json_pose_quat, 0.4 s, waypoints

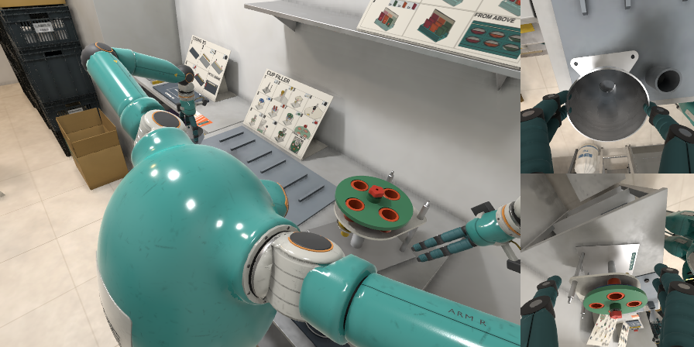R 396 -341 252, 13 41 -90, -95 32 1, 126, tips 0 -75 146, 12 74 147, -12 74 147. L 280 595 132, -1 0 -100, -16 -99 0, 103, tips 0 61 146, 12 -58 147, -12 -59 147. Base. Camera -195 -372 748, 53 58 -62, 76 -65 4
{"right": {"position": [0.396, -0.341, 0.252], "rotation": [0.178, -0.570, 0.792, 0.132], "gripper": 0.126, "thumb": [0.000, -0.075, 0.146], "index": [0.012, 0.074, 0.147], "middle": [-0.012, 0.074, 0.147]}, "left": {"position": [0.280, 0.595, 0.132], "rotation": [0.002, 0.997, -0.081, -0.005], "gripper": 0.103, "thumb": [0.000, 0.061, 0.146], "index": [0.012, -0.058, 0.147], "middle": [-0.012, -0.059, 0.147]}, "base": [0.000, 0.000, 0.000]}

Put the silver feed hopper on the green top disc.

{"right": {"rotation": [0.177, -0.566, 0.794, 0.131], "index": [0.012, 0.073, 0.147]}, "left": {"position": [0.280, 0.595, 0.157], "rotation": [0.000, 0.996, -0.085, -0.003], "gripper": 0.088, "thumb": [0.000, 0.021, 0.143], "index": [0.012, -0.027, 0.146], "middle": [-0.012, -0.026, 0.146]}, "base": [0.000, -0.001, 0.000]}
